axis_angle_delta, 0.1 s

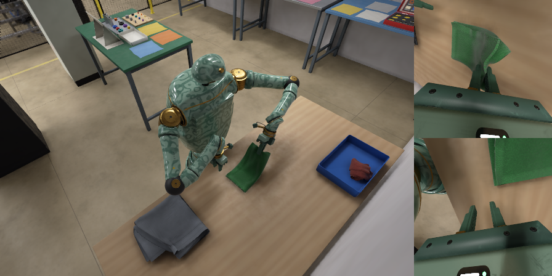R 278 -121 882, 0 -1 -100, 100 4 0, 30. L 390 104 923, 1 -43 -90, -2 90 -43, 10. Base. Camera 838 -603 1975, -53 40 -75, 66 75 -6

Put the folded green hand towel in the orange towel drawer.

right position: 0.0 0.0 0.0
left position: 0.0 -0.4 1.5; rotation: -0.89 0.02 -0.45 1.1; gripper: 0.5
base: 0.0 0.0 0.0
